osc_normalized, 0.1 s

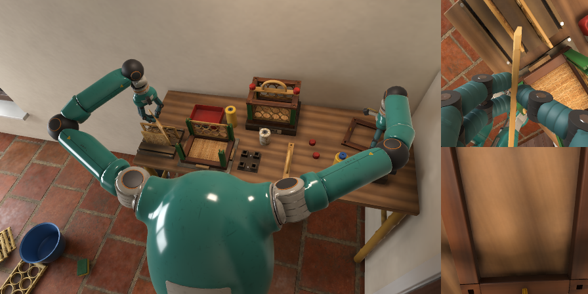R 511 -604 38, -1 0 -100, 91 -41 0, 126, tips 0 -101 126, 12 102 129, -12 102 129. L 425 285 246, -1 0 -100, 67 -74 0, 0, tips 0 9 145, 12 -8 146, -12 -8 146. Base. Camera -303 -187 1106, 56 18 -81, 13 -98 -13

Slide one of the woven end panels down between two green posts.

[0.000, 0.000, 0.000, 0.000, 0.000, 0.000, -1.00, 0.000, 0.000, 0.000, 0.000, 0.000, 0.000, 0.000, 0.000, 0.000, 0.023, -0.103, 0.023, 0.008, 0.001, -0.251, 1.00, 0.000, 0.000, 0.000, 0.000, 0.000, 0.000, 0.000, 0.000, 0.000, 0.000, 0.000, 0.000]
